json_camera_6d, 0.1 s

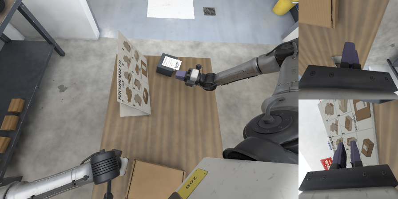R 165 -141 770, -92 -28 29, 16 42 89, 14. L -127 257 552, 0 36 93, -98 -20 8, 0. Base. Head -43 69. Camera 1617, 0 -37 -93
{"right": {"position": [0.165, -0.141, 0.770], "rotation": [0.368, -0.865, 0.341, 0.158, 0.420, 0.894], "gripper": 0.014}, "left": {"position": [-0.127, 0.257, 0.552], "rotation": [-0.213, 0.910, -0.355, -0.977, -0.198, 0.077], "gripper": 0.000}, "base": [0.000, 0.000, 0.000], "head": [-0.749, 1.196]}

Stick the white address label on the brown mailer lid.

{"right": {"position": [0.211, -0.174, 0.800], "rotation": [0.370, -0.864, 0.341, 0.158, 0.421, 0.893], "gripper": 0.025}, "left": {"position": [-0.127, 0.257, 0.552], "rotation": [-0.211, 0.910, -0.358, -0.977, -0.197, 0.076], "gripper": 0.000}, "base": [0.000, 0.000, 0.000], "head": [-0.748, 1.196]}
